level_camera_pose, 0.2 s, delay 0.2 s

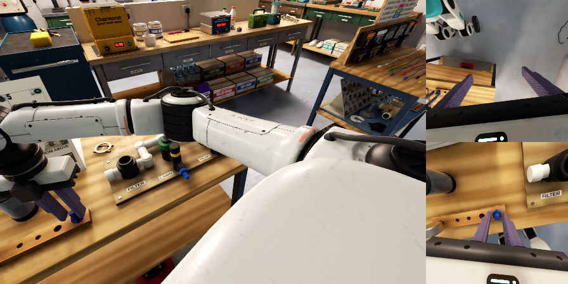R -344 440 232, 0 100 0, 97 0 23, 29. L -493 151 -244, 0 100 0, -64 0 -77, 128. Base. Head -50 42. Camera 489, 0 67 74, 100 0 0
R414610308500600500597500523029 L377538189500600500436500423128 B500500500 E500500

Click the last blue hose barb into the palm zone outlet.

R414612308 E501500
